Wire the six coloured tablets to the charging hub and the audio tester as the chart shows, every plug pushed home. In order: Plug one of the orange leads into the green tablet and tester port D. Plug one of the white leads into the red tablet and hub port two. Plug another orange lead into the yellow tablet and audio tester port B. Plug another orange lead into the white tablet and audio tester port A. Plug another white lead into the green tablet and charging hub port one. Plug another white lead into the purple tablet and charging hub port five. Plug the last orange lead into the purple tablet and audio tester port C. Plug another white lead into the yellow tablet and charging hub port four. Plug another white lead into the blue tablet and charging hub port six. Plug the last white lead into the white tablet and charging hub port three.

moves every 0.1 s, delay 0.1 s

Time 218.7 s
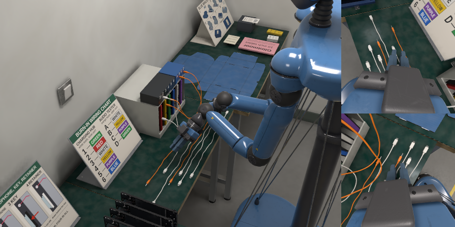C538 R556834680490580559599500517014e640798651 L500824595439564454440500580012e590796566

R492516502495515500500 L468510469500483500500
R488514505495514500500 L468510470500483500500
R483510508495514500500 L468509470500483500500
R479505510496513500500 L470508472500485500500
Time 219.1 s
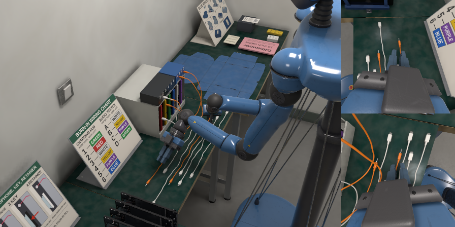C538 R553840681501584554600500497014e632797651 L487828583452564441423500563012e580794570

R481502508497510500500 L476507478500488500500
R487501506498506500500 L484505485500492500500
R493500503499503501500 L492501493500496501500
R498499501 L498499498
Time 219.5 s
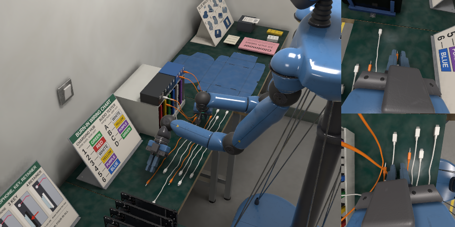C538 R545842685510587549598499481014e619794652 L476831573464564432412501547012e567789573

L501500499500500500500
R500499500500500500500
L500500500
hold
